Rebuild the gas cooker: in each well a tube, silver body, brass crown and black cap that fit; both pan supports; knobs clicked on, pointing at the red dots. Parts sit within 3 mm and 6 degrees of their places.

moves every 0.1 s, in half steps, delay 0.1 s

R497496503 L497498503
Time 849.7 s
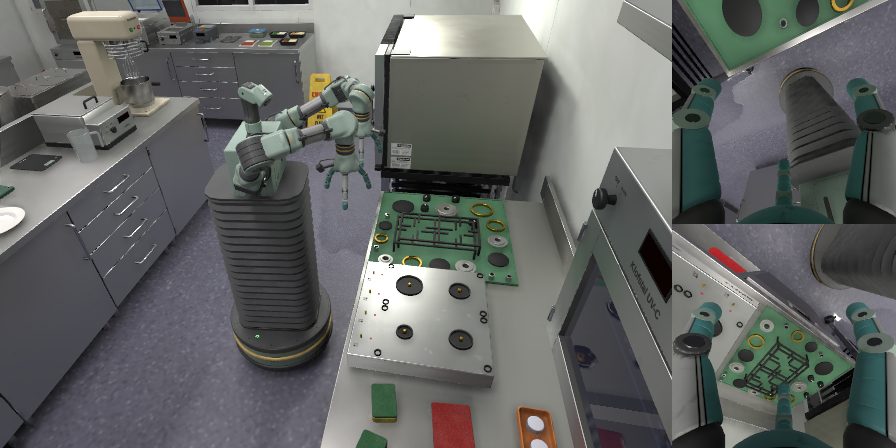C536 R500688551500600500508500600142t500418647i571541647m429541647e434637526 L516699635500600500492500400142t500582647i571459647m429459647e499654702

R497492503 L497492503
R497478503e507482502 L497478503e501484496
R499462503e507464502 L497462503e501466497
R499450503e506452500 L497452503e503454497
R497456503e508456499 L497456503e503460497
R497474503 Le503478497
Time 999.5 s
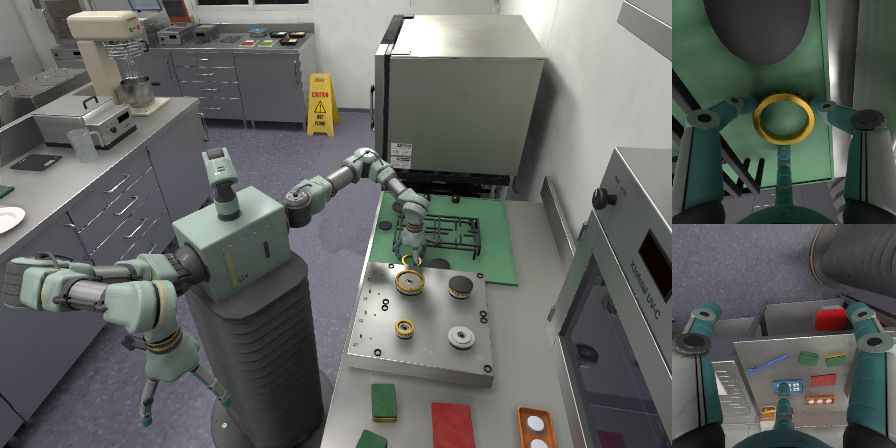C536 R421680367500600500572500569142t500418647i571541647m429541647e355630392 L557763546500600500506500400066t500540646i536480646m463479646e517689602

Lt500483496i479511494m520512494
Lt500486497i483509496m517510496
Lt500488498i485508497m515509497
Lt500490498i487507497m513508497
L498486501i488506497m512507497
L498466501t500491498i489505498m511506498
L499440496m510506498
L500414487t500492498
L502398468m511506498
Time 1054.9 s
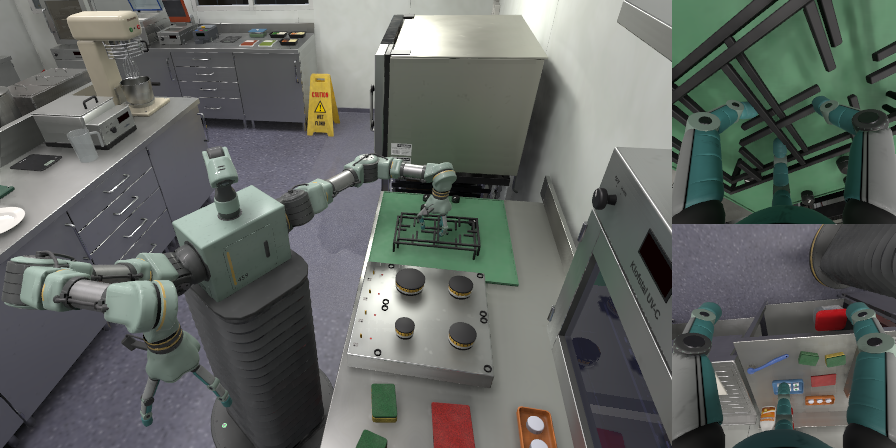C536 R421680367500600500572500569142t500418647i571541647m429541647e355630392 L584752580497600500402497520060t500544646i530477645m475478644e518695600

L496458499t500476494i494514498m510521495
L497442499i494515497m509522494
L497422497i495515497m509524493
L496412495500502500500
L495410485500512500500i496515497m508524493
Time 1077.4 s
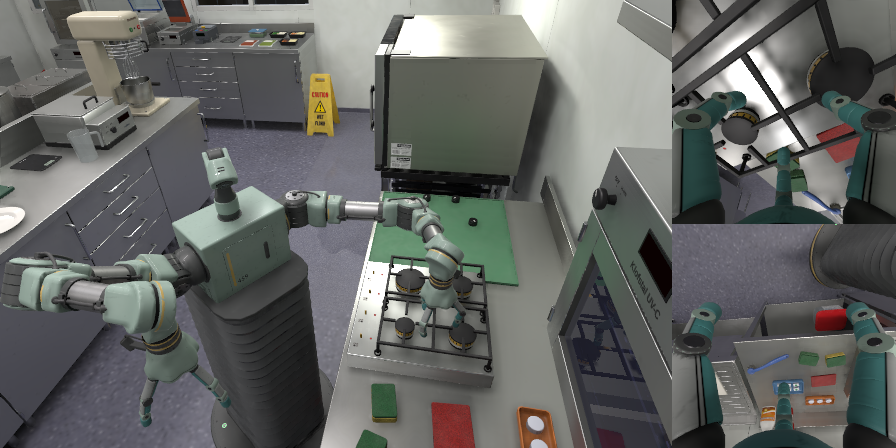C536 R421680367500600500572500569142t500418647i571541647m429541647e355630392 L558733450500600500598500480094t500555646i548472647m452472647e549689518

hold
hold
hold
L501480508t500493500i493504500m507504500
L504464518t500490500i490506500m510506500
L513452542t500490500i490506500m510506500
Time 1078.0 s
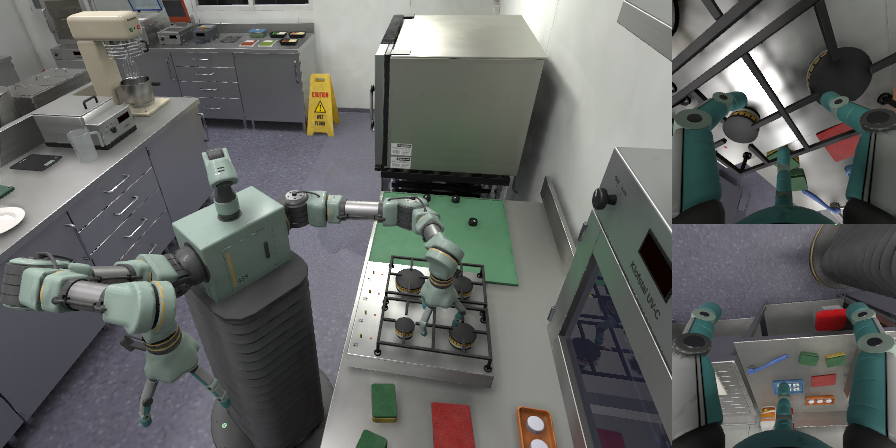C536 R421680366500600500572500569142t500418647i571541647m429541647e355630392 L559731450500600500598500480083t500550646i543475647m457475647e549687519

L522452569t500489500i490506500m510506500
L534462598t500489500i490506500m510506500
L540474619t500497500i495503499m505503499
L545486633t500485496i480512493m520512493
L546494636500502500500t500497500i498501500m502501500
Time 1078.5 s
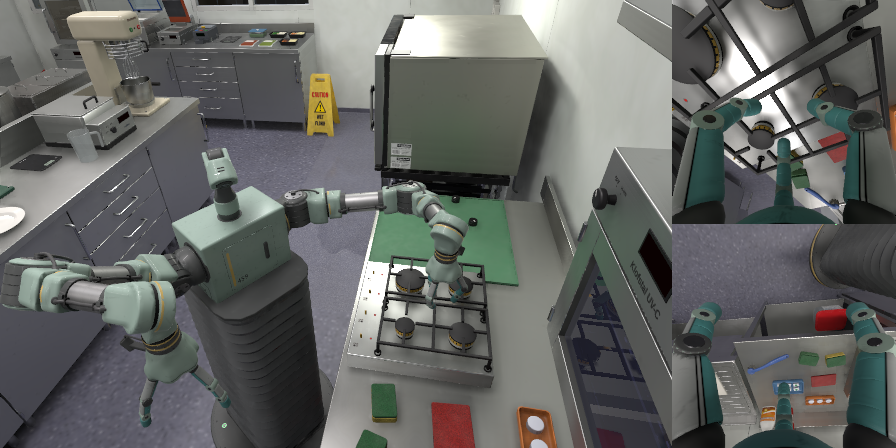C536 R421680367500600500572500569142t500418647i571541647m429541647e355630392 L566724469500600500598500480053t500537646i529483645m471483645e549683536

L546500636t500484496i482510494m518510494
L545506635t500503502i507496503m494496503
L545508635i506497502
L545510635
L545512635
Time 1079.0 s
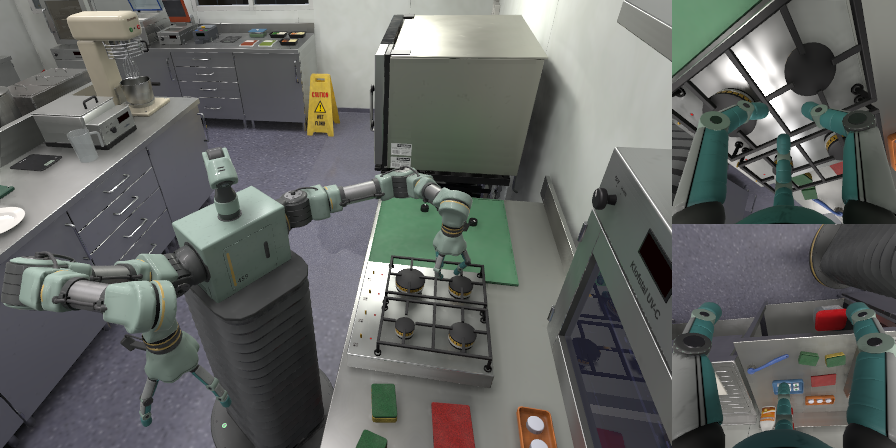C536 R421680367500600500572500569142t500418647i571541647m429541647e355630392 L576726500500600499598500479050t500534646i528484646m472483646e545683559

L545514635
L543516635502502499500m499500500
L543516635
L543518635
L545520633
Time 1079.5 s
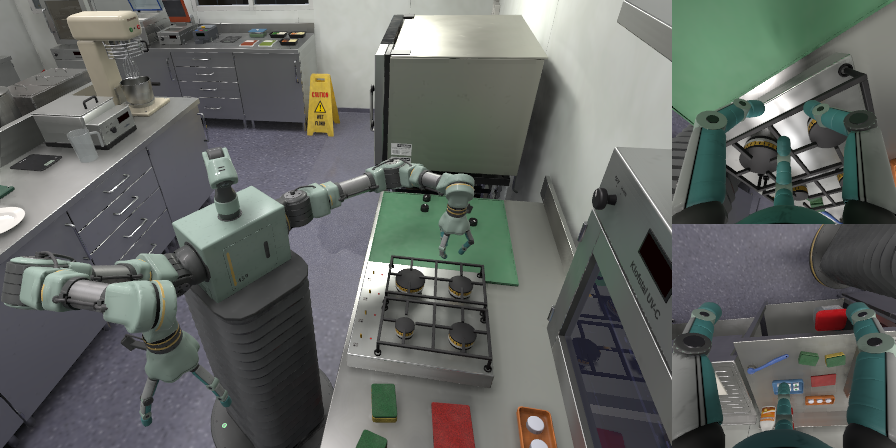C536 R421680367500600500572500569142t500418647i571541647m429541647e355630392 L586730528499600500598501478051t500534647i529483646m471483646e538685575

L545522633
L544526631499502498500
L542530631
L542534629
L539542622
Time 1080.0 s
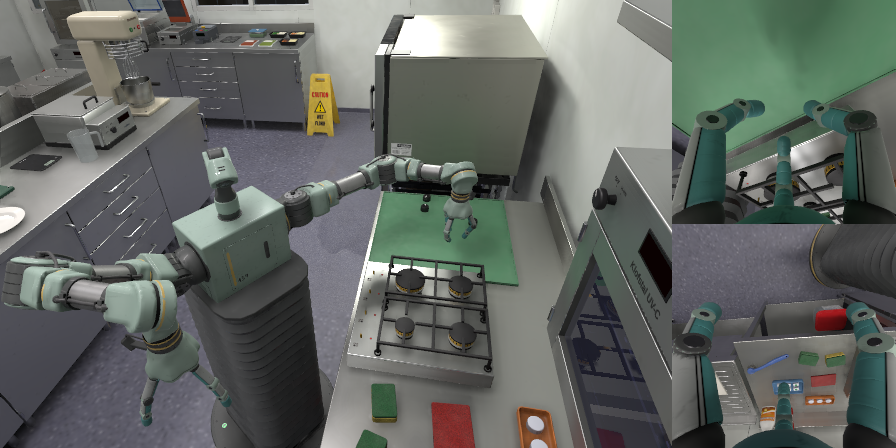C536 R421680367500600500572500569142t500418647i571541647m429541647e355630392 L595735552500600499597500477051t500534647i529483646m471483646e533688584

L536548612
L529554590
L521556567
L510550539
L504538520
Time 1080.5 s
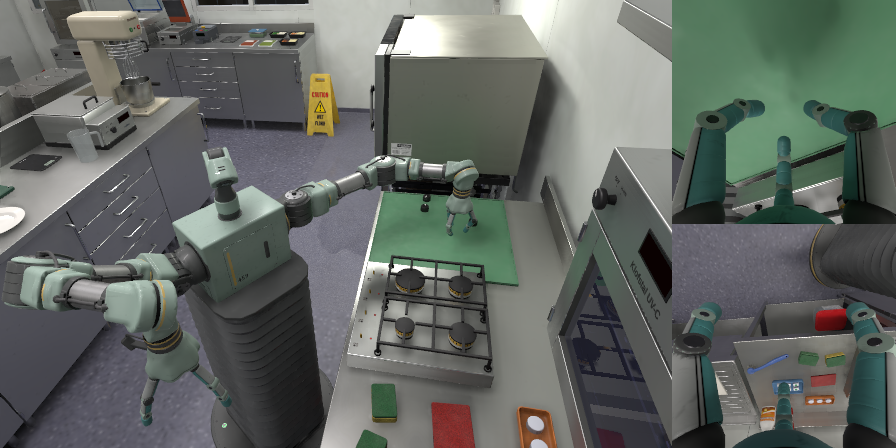C536 R421680367500600500572500569142t500418647i571541647m429541647e355630392 L601748570500600499597500477051t500534647i529483646m471483646e532689585

L498522507
hold
hold
hold
hold
L498496501
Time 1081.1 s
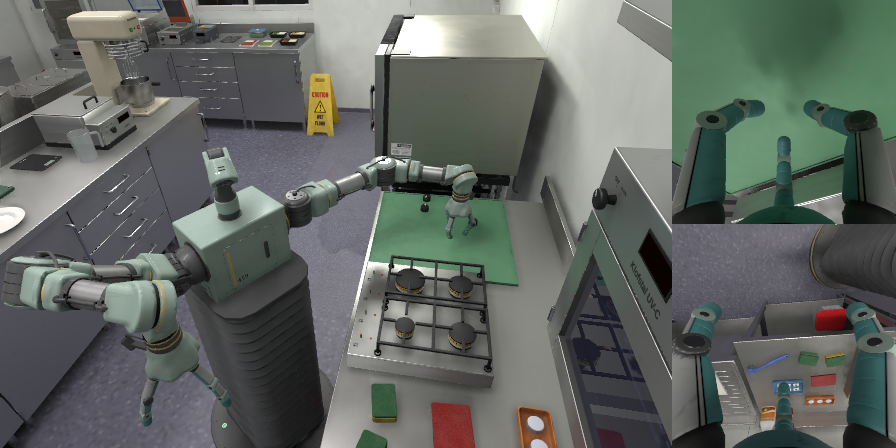C536 R421680367500600500572500569142t500418647i571541647m429541647e355630392 L601750571500600500597500477051t500534647i529483646m471483646e532690585

hold
B496505498
B490514493
B482525488
B475535484
B468544481
B464550477
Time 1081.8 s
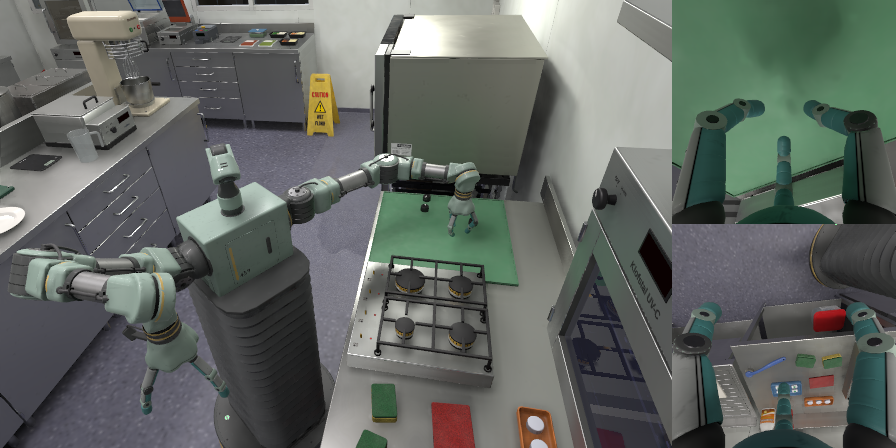C536 R418681378500600500575500566142t500418647i571541647m429541647e353630411 L606749576500600500596500474051t500534647i529483646m471483646e538690597

B461554475
B460556474
B460557474
B461555475
B464550477
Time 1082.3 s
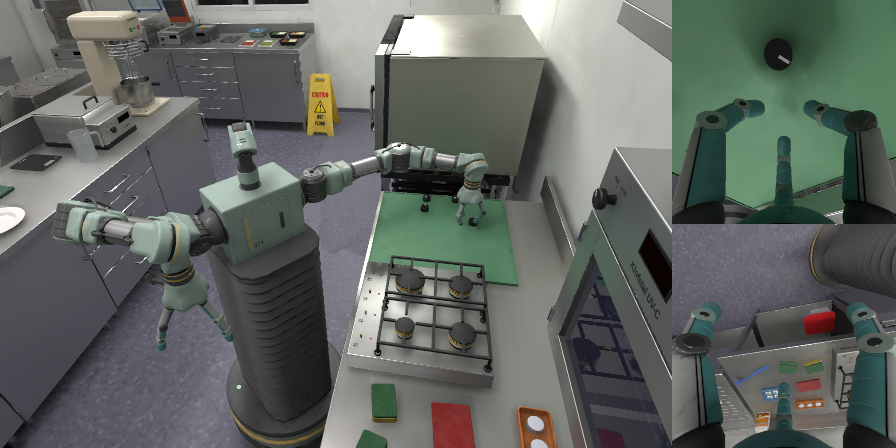C536 R415680413500600500580500560142t500418647i571541647m429541647e353630449 L619750593500600499594500465051t500534647i529483646m471483646e554690618

B468543480
B475535483
B481526488
B489516493
hold
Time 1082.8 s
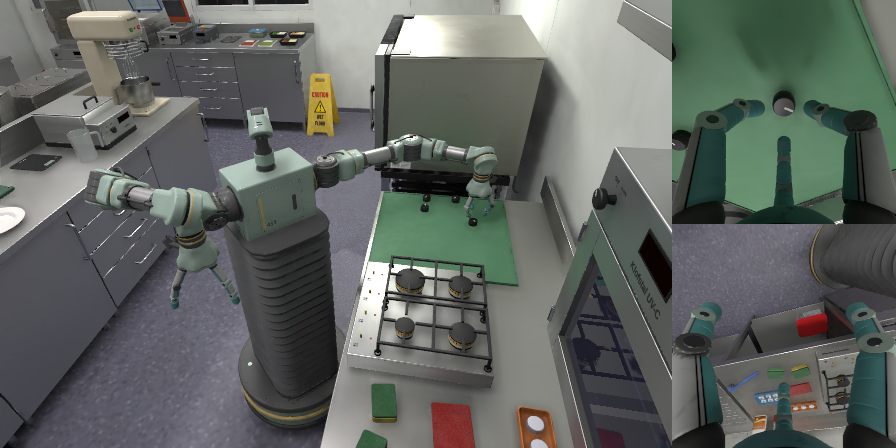C536 R414680436500600500584500555142t500418647i571541647m429541647e354630472 L629750604500600499591500460051t500534647i529483646m471483646e564690630

hold
hold
hold
L498498507500500500500
L499500509
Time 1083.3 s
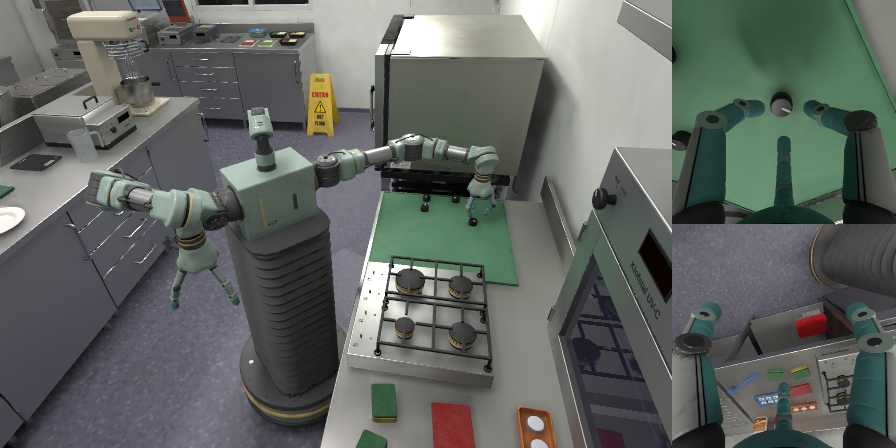C536 R414681435500600500584500554142t500418647i571541647m429541647e354630473 L629750602500600500591500460051t500534647i529483646m471483646e564690630

hold
hold
hold
hold
hold
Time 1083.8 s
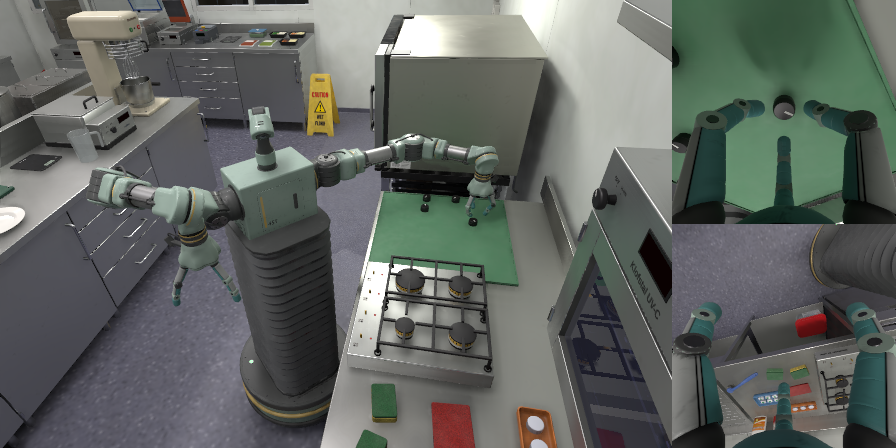C536 R414680436500600500584500555142t500418647i571541647m429541647e354630473 L629750603500600500591500460051t500534647i529483646m471483646e564690630

hold
hold
hold
hold
hold
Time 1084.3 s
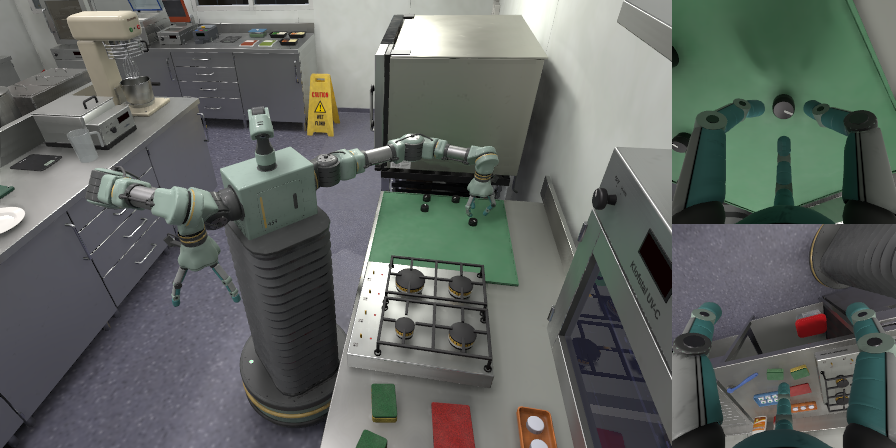C536 R414680436500600500584500555142t500418647i571541647m429541647e354630473 L629750603500600500591500460051t500534647i529483646m471483646e564690630

hold
hold
L491504499
L486514496
L486526496
L489532497500498500500
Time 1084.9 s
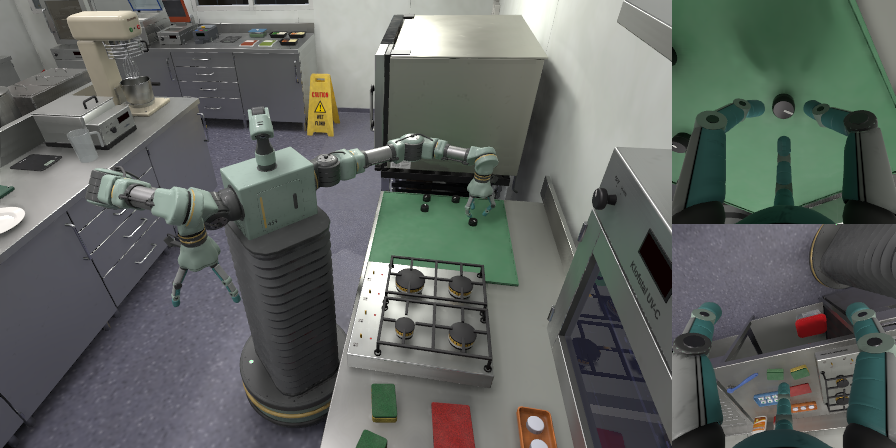C536 R414680436500600500584500554142t500418647i571541647m429541647e354630473 L628752603500600500591500460051t500534647i529483646m471483646e563690631

L491534499
L494532500
L496528499
L497522499
L498516501
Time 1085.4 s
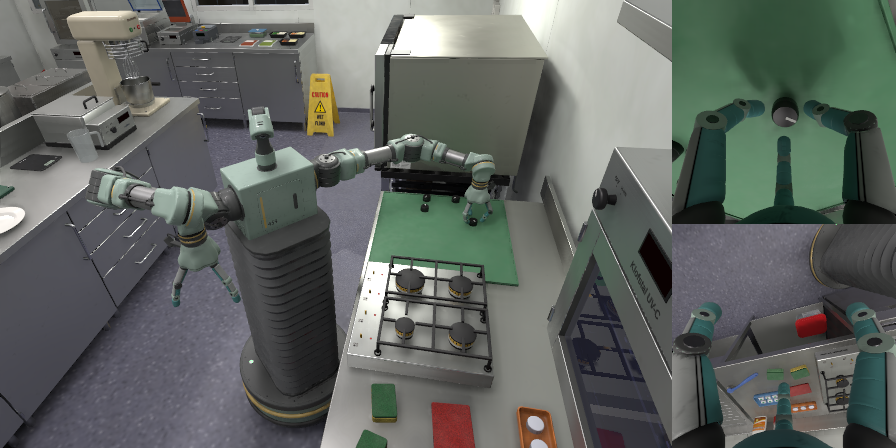C536 R414680436500600500584500554142t500418647i571541647m429541647e354630473 L627760602500600500592500460051t500534647i529483646m471483646e563691631

L498512501
hold
hold
L496498501
hold
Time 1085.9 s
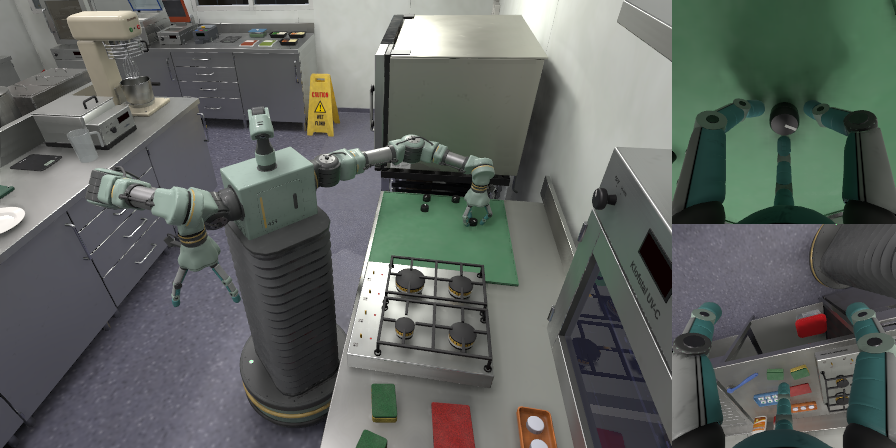C536 R414680436500600500584500555142t500418647i571541647m429541647e354630473 L627762602500600500592500460051t500534647i529483646m471483646e564692631

hold
hold
hold
L496496499
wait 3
Lt500496500i497502500m503502500
Lt500488500i490506500m510506500
Lt500488500m510506500
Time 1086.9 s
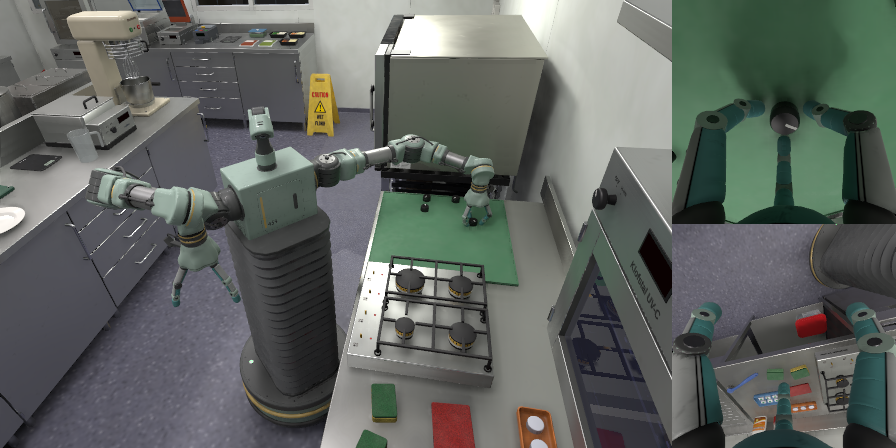C536 R414680436500600500584500554142t500418647i571541647m429541647e354630473 L627762602500600500592500460044t500530647i527485647m474485647e563692631

Lt500496498i494503498m506503498
Lt500485493i480511490m520511490
Lt500475486i469518479m531518479
L496494499t500467480i461522469m538522469
L496478499t500467480i461523468m538522468
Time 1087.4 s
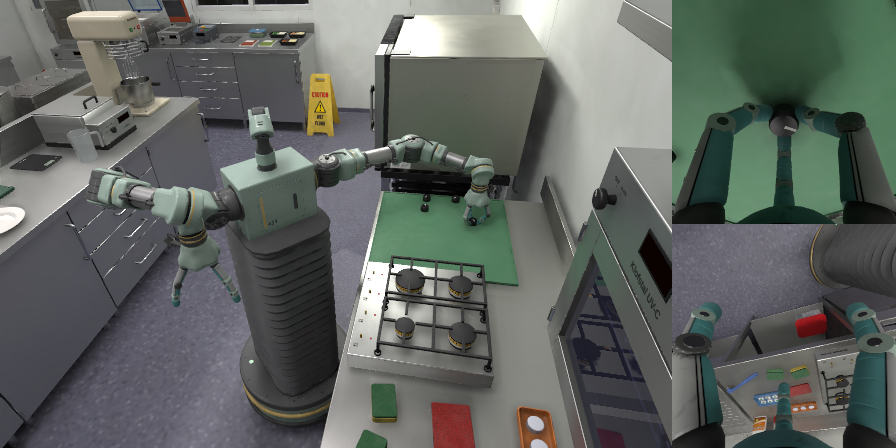C536 R414680436500600500584500555142t500418647i571541647m429541647e354630473 L627762602500600500592500460028t500522645i519489645m481490645e563692631

L492458494m539521468
L476444476
L456440453500498500500
L433442429500492500500
L417444413500486500500
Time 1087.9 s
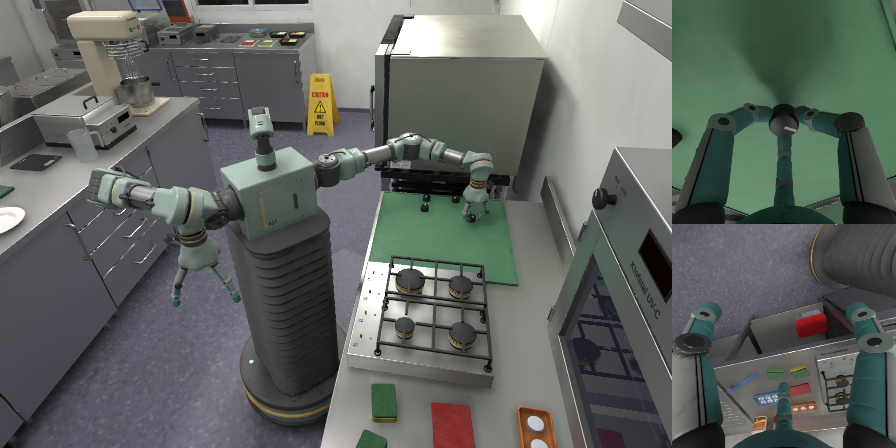C536 R414680436500600500584500555142t500418647i571541647m429541647e354630473 L622752596500600500592500461027t500521645i519488645m481490645e562690634

L407450402500478500500
L404454398500474500500
L404456396500470500500
L404458396500470500500i463524468
L401460395501470502500
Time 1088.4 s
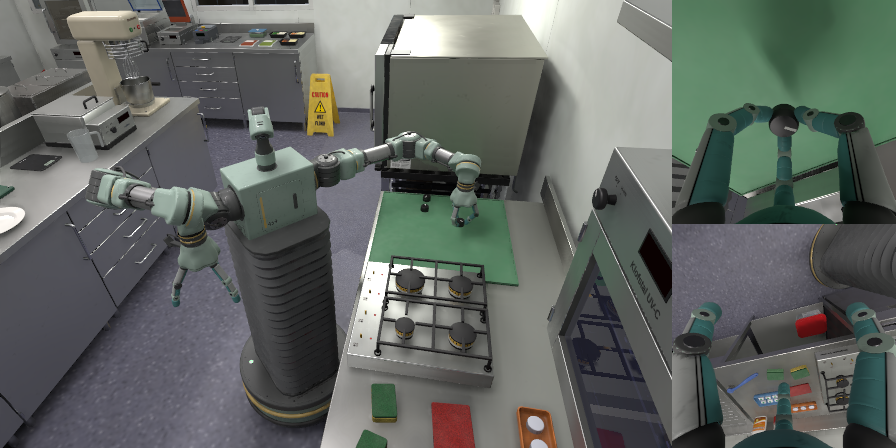C536 R414680436500600500584500554142t500418647i571541647m429541647e354630473 L601742573501600500598499480027t500522645i519489645m481490645e562689633

L402460397501470502500
L402462397499468503500
Re505500496 L404462396498468501500e527490433
L404464396498468501500
L404464396500470500500
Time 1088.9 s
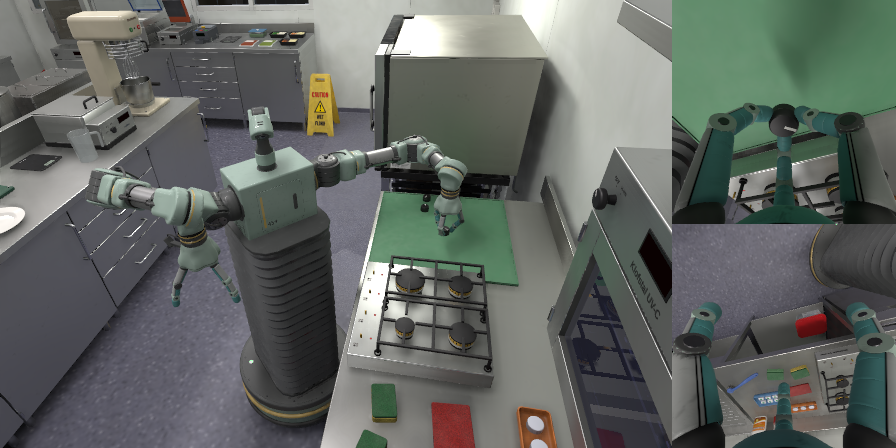C536 R414680436500600500584500555142t500418647i571541647m429541647e354630473 L582735551500600500600500502027t500522645i519489645m481490645e567688621

L402466397500470500500
L401466395500470500500
L401468395498468501500
L401468395499468503500
L402470397499468503500
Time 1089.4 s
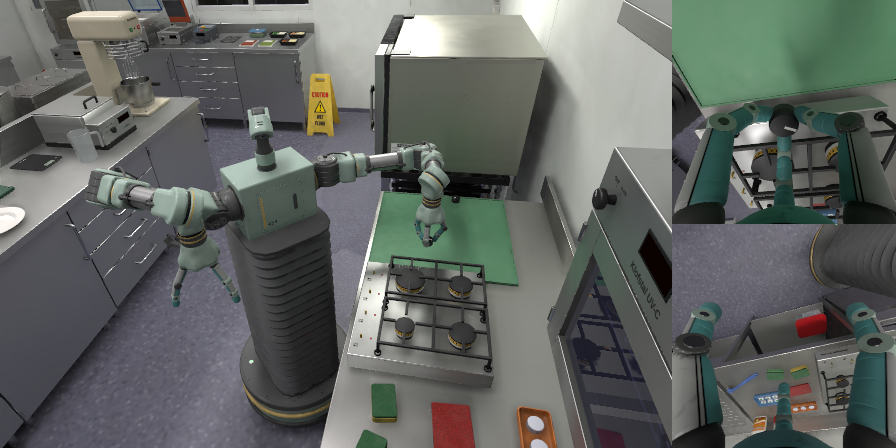C536 R414680436500600500584500555142t500418647i571541647m429541647e354630473 L562729529500600500597500524027t500522645i519489645m481490645e572686600

L402472397501470502500i463525468
L403472395500470500500
L401474395500470500500
L401476395498470501500
L401478395498470501500
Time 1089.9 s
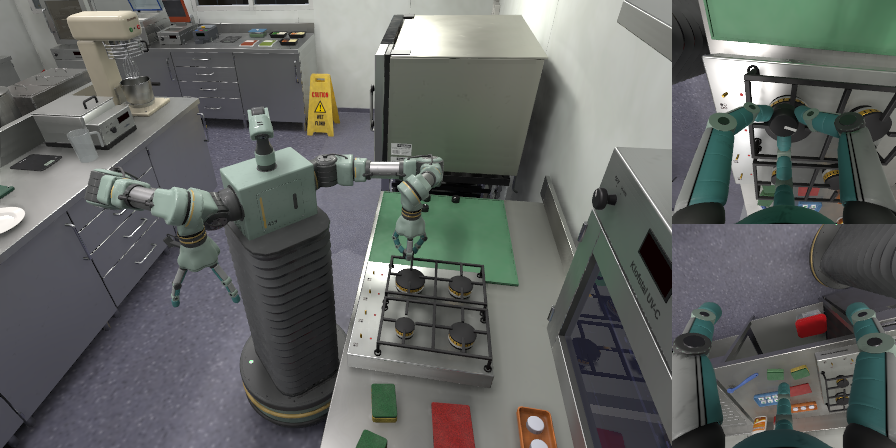C536 R414680436500600500584500555142t500418647i571541647m429541647e354630473 L544724510500600500591500543027t500522645i519489645m481489645e570685571

L402482397500468500500
R499498503 L401486395500468500500
L401494395500470500500e437494369
L402504397498472501500e432492379
L407520402498476501500e432508392
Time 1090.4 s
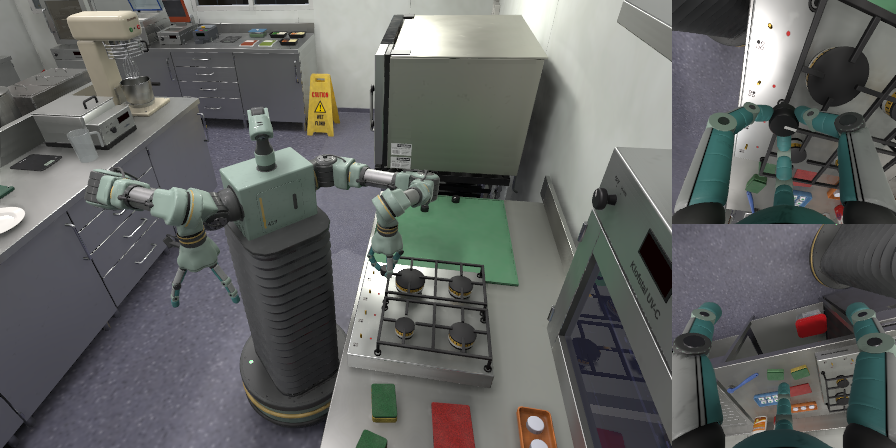C536 R414680435500600500584500555142t500418647i571541647m429541647e354630473 L524723487500600501579499561027t500522645i519489645m481489645e559684544

L417534411498480501500
L436550432498486501500
L456560455
L476558478498496501500
L491546492
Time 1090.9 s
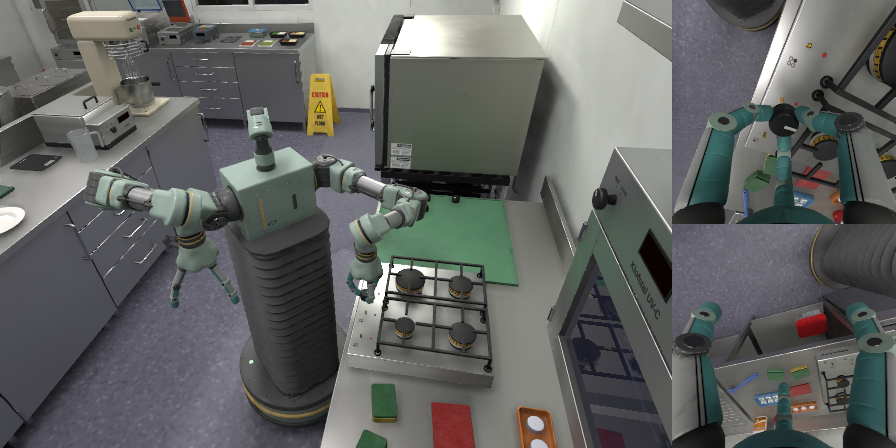C536 R414681435500600500584500554142t500418647i571541647m429541647e354630473 L511734473500600501572500569027t500522645i519489645m481489645e549690530

L497526499
hold
hold
hold
hold
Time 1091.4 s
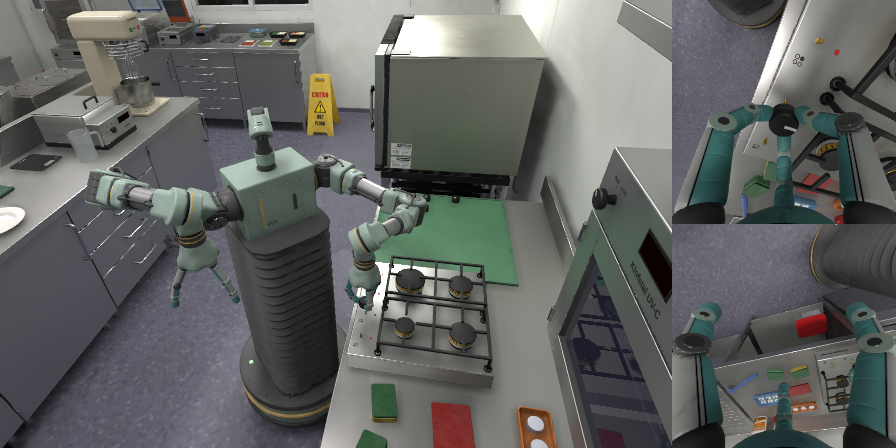C536 R414680435500600500584500554142t500418647i571541647m429541647e354630473 L510736472500600500572500569027t500522645i519489645m481489645e549693529

hold
L502498506
L504498507
hold
hold
hold
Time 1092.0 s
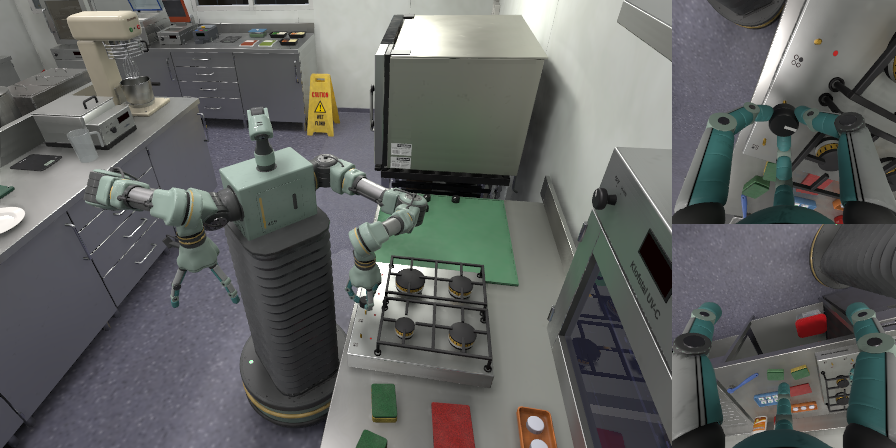C536 R414680435500600500584500554142t500418647i571541647m429541647e354630473 L511736473500600500572500569027t500522645i519489645m481489645e549693530

L503510503499506498500
L505522503499512498500
L506532504499514498500
L504534505500512500500
L501528504
L499522504
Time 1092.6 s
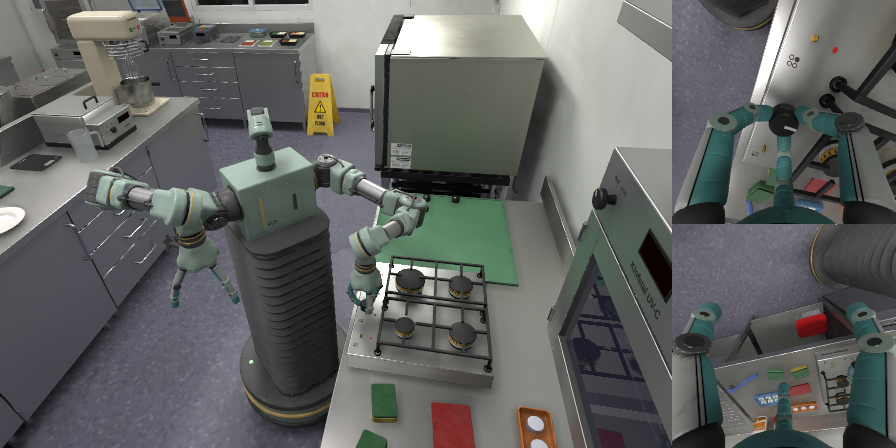C536 R414680435500600500584500554142t500418647i571541647m429541647e354630473 L512742473500600500577500563027t500522645i519489645m481489645e550696531

L499512503
hold
hold
hold
hold
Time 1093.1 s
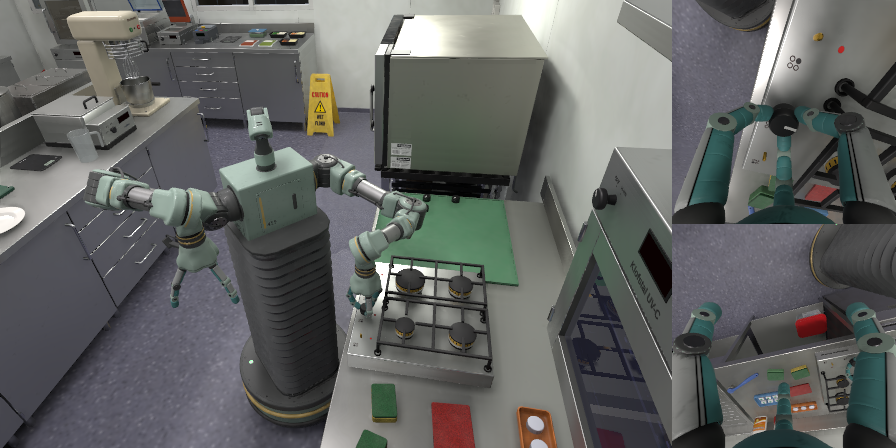C536 R414681435500600500584500554142t500418647i571541647m429541647e354630473 L511744473500600500578500563027t500522645i519489645m481489645e550698531

hold
L501504504i463525467m538522468
L501510504
L501522504
L503528503
L501530504
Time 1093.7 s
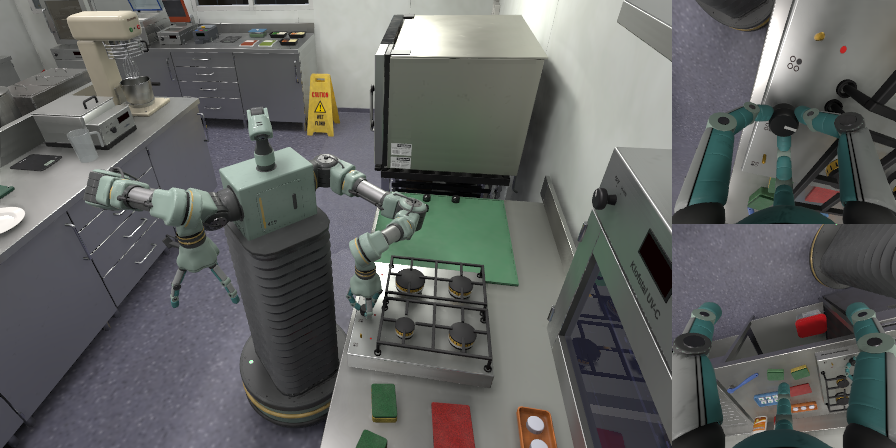C536 R414680435500600500584500555142t500418647i571541647m429541647e354630473 L511746473500600500578500563027t500522645i520490645m481489645e550699531

L502534506
L501534504t500468480i461521468
L503534503
hold
L504526505
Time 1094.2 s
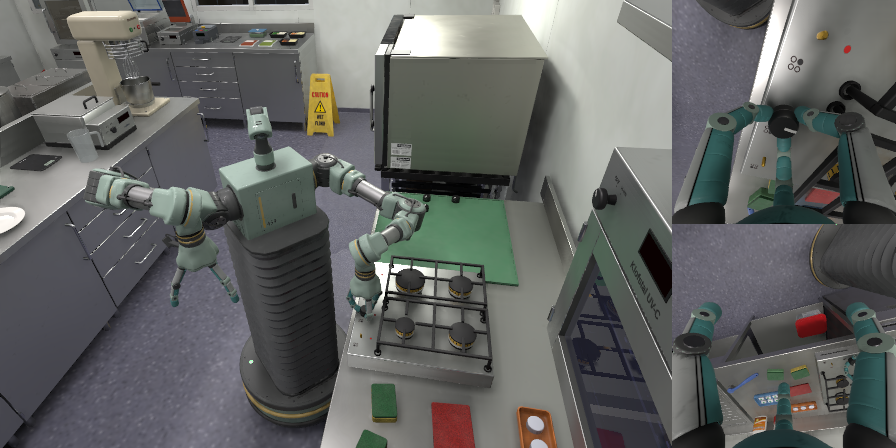C536 R414680436500600500584500555142t500418647i571541647m429541647e354630472 L511747473500600499578500563027t500521644i519489644m481489644e550700531

L501516504
L501504504
L501498504
L501494504
L502492506
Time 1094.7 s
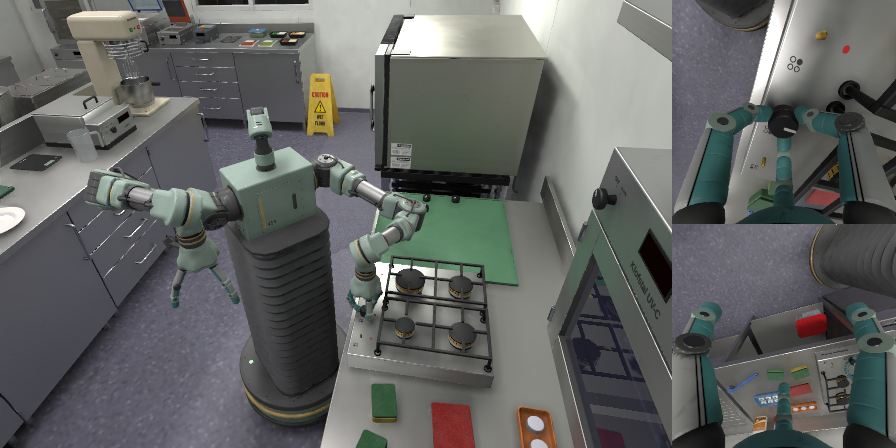C536 R414681435500600500584500555142t500418647i571541647m429541647e354630473 L511747473500600500578500563027t500521644i519488645m481489645e550699531

hold
L501492504
hold
Li462524467m539522467
hold
hold
L501498504
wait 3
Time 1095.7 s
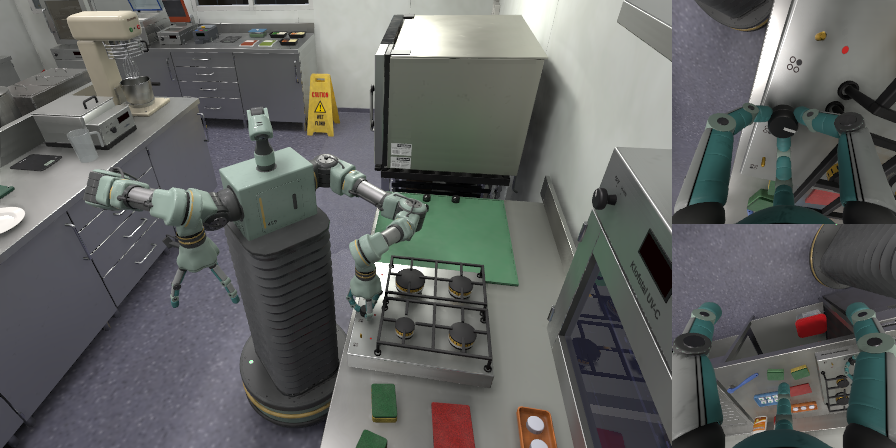C536 R414680435500600500584500554142t500418647i571541647m429541647e354630473 L511746473501600500578500563028t500521644i519488645m481489645e550699531

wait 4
Lt500477488i470519479m530517479
L501496504t500493497i490506496m510506496
L501494504t500501500i501500500m499500500
Lt500502500i502499500m499499500
Lt500503500i502499500m498499500
Lt500504500i503499500m497498500
Lt500508501i507497500m493496500
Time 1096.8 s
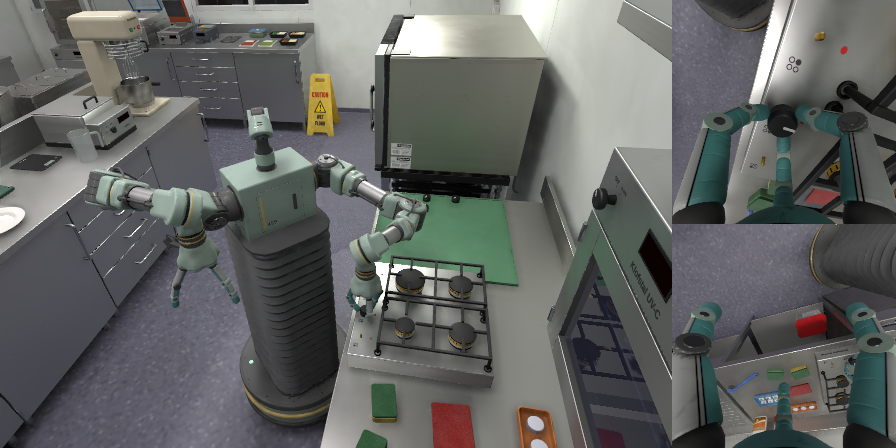C536 R414680435500600500584500555142t500418647i571541647m429541647e354630473 L512746473500600500578500563036t500525645i523486646m478487646e550699531

Lt500508501
Lt500506502i505498501m495498501
hold
Lt500502501
L501496504
L501490504
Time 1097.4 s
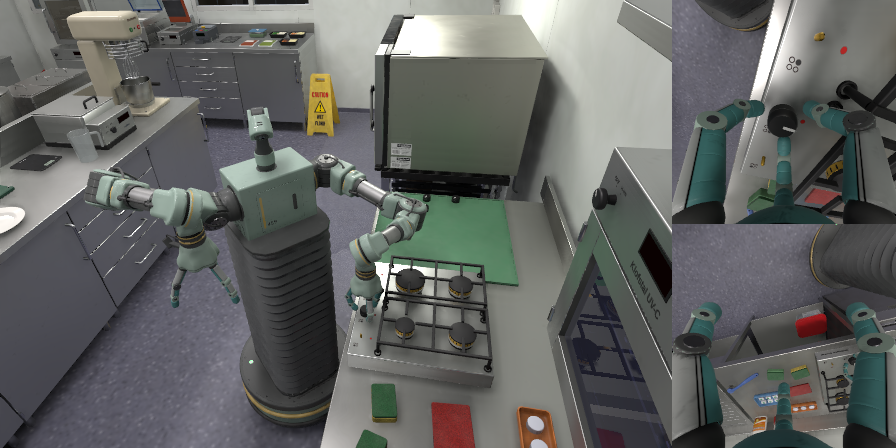C536 R414680435500600500584500555142t500418647i571541647m429541647e354630473 L511746473500600500578500563051t500534647i529483647m471483647e550699531

L501474504
L502454506
L508432518
L516420537500502500500
L531422570500504500500
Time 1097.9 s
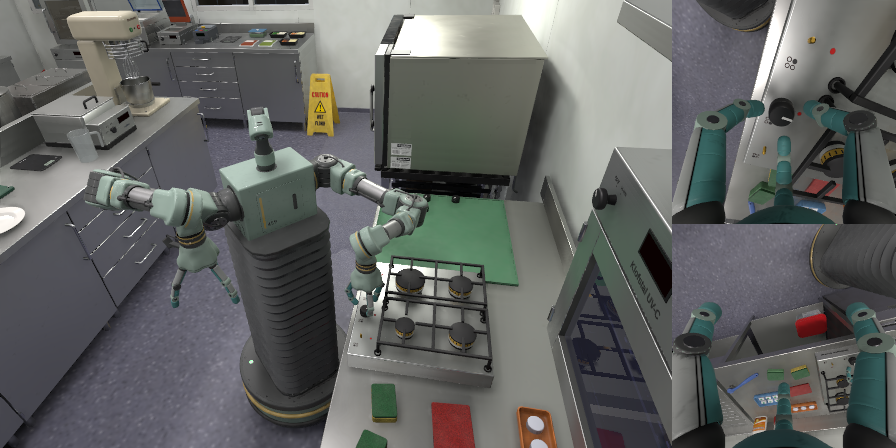C536 R414681435500600500584500554142t500418647i571541647m429541647e354630473 L513735476500600500578500563051t500534647i529483647m471483647e551692532

L542434598500506500500
L553454619500508500500
L558470628500510500500
L559482632500512500500
L559490632502512499500
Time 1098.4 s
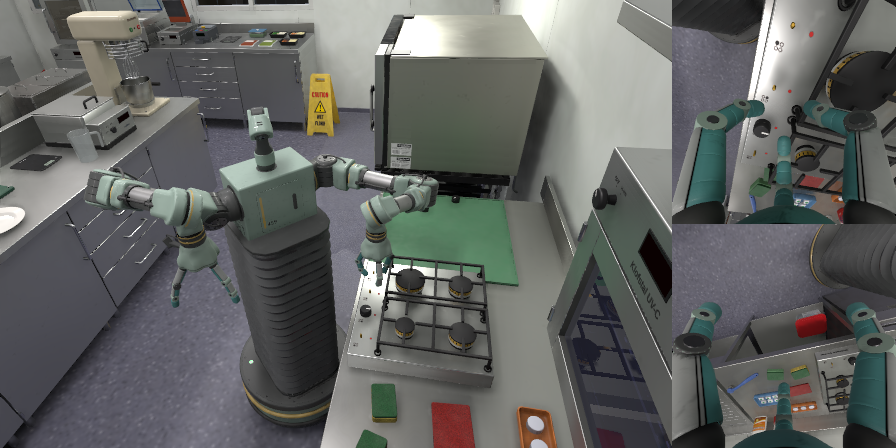C536 R414680436500600500584500555142t500418647i571541647m429541647e354630473 L523727497501600499581500558051t500534647i529483647m471483647e564687551

L557496633503512501500
L559500632503512501500
L559502632501512502500
L559504632500512500500
L557506633500512500500
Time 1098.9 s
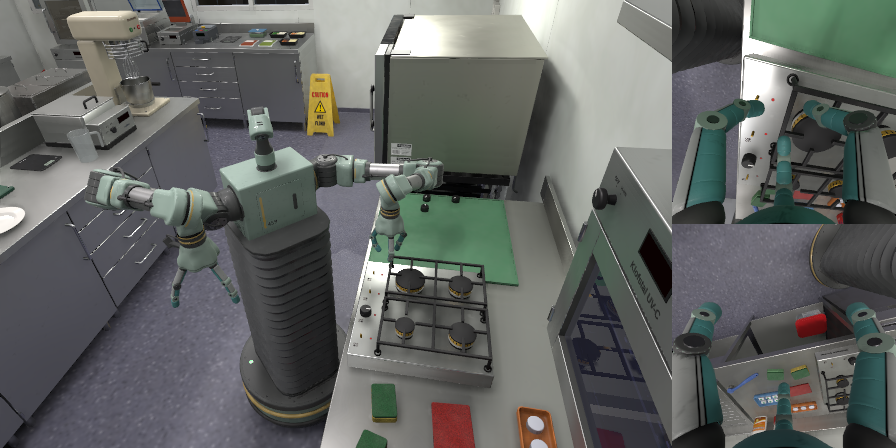C536 R414680435500600500584500554142t500418647i571541647m429541647e354630473 L536728527500600499586500550051t500534647i529483647m471483647e572687581

L557508633502512499500
L557510633502512499500
L557510631502512499500
L557512631502512499500
L557512631502512499500
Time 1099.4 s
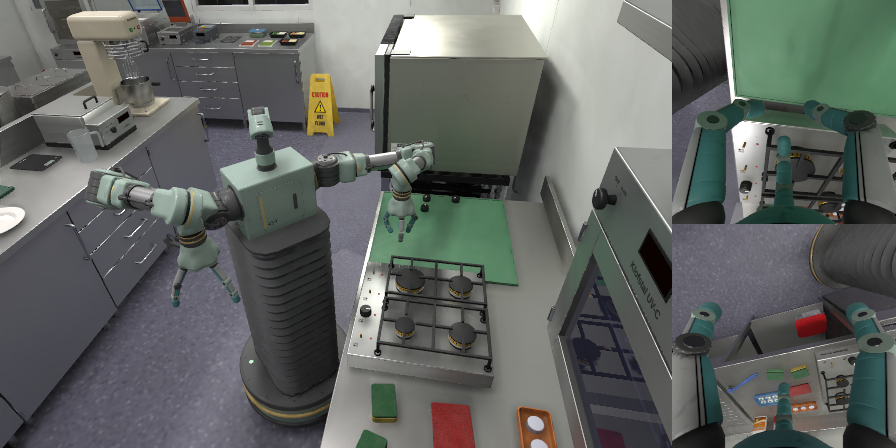C536 R414680436500600500584500554142t500418647i571541647m429541647e354630473 L547730551500600500590500543051t500534647i529483647m471483647e569688616

L557514631500512500500
L557514631500512500500
L557516631500512500500
L556516629502512499500
L556518629501512497500
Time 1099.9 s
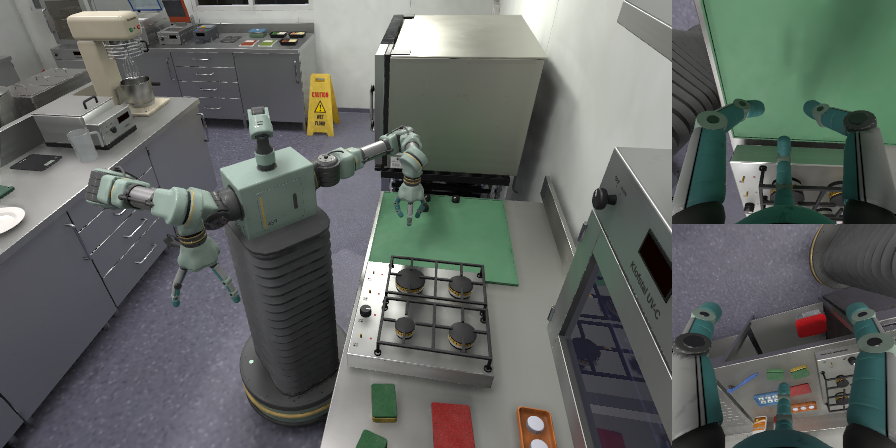C536 R414680436500600500584500554142t500418647i571541647m429541647e354630472 L561734581499600500594501535051t500534647i529483647m471483647e553687647

L556518629501512497500e412490593
L556518629499512498500
L556520629500512500500
L556524629500512500500
L556528629502512499500
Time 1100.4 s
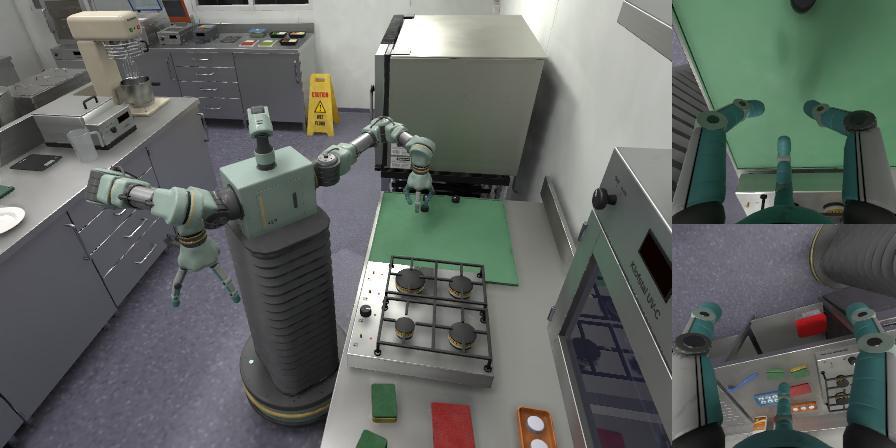C536 R414680436500600500584500555142t500418647i571541647m429541647e354630472 L573739607499600499596501527051t500534647i529483647m471483647e535684665

L554530623501510497500e448492534
L549534614501508497500e458500526
L541536596
L531538576
L520536550
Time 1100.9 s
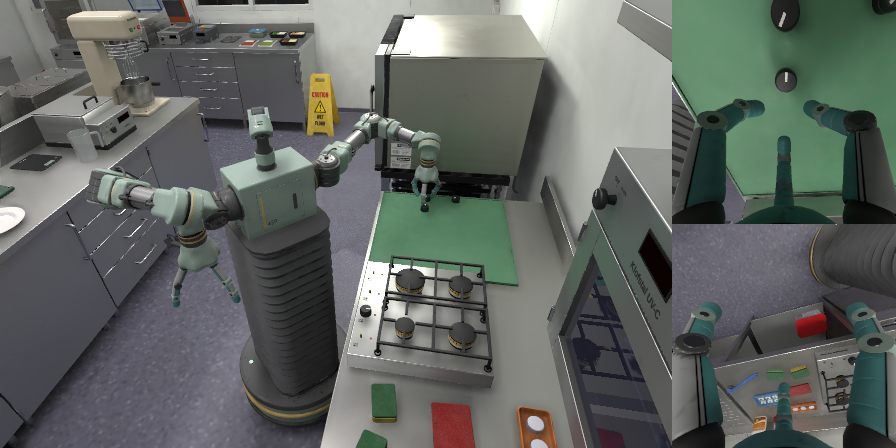C536 R414680436500600500584500555142t500418647i571541647m429541647e355630472 L582746627500600500597500523051t500534647i529483647m471483647e526683670

L509530529
L504518511
hold
hold
L498498501500502500500
